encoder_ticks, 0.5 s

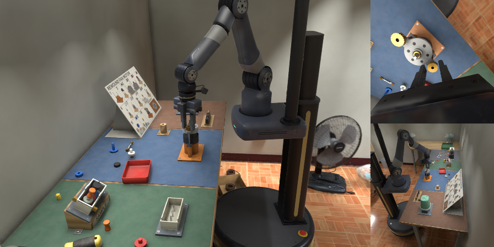R joints -37 32 94 0 53 168, 397 255 151, 0 0 -100, -75 66 0, 34. Torso joints 523. Base. Camera 409 1403 668, 0 -92 -40, -100 2 -5
1626,2417,3120,2047,2655,3962,34,523,0,0,2048

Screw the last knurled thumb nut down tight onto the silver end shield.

1625,2415,3121,2047,2655,3432,32,523,0,0,2048
